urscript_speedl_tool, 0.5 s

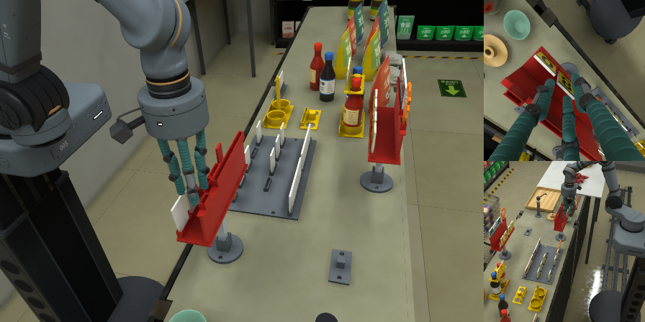R -128 440 514, 0 100 1, -96 0 29, 32. Base. Camera 649, -5 60 80, 100 9 0

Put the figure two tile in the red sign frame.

speedl(in_tool([-0.115, 0.007, -0.094, 0.00, 0.00, 0.00]), a=5)
rq_move(190)
set_base([0.000, 0.000, 0.000])
